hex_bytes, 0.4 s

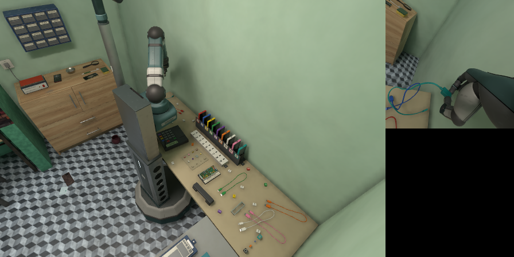R -225 971 1557, 5 100 0, -8 0 100, 3, tips 20 35 106, 18 60 107, 6 45 62. Base. Camera 1249, 1 73 69, 100 -1 0

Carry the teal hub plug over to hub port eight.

7D57CA6A3800800800FFF80080080080C7FD7F5800800800800800800
